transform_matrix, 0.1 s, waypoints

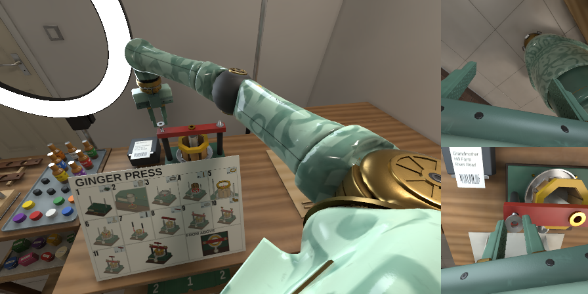R 633 -285 1073, 0 0 -100, -35 -94 0, 25. L 154 336 781, -1 0 -100, 0 -100 0, 110. Base. Head -45 41. Camera 111 -59 1424, 53 -53 -66, -71 -71 0
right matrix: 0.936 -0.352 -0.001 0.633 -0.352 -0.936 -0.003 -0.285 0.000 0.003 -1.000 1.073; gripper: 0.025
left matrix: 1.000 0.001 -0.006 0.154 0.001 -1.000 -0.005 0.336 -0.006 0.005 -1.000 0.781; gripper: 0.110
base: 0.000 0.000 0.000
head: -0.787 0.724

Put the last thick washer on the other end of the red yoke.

right matrix: 0.938 -0.346 0.001 0.632 -0.346 -0.938 0.002 -0.284 0.000 -0.002 -1.000 1.069; gripper: 0.000
left matrix: 1.000 0.001 -0.001 0.154 0.001 -1.000 0.001 0.337 -0.001 -0.001 -1.000 0.782
base: 0.000 0.001 0.000
head: -0.797 0.729
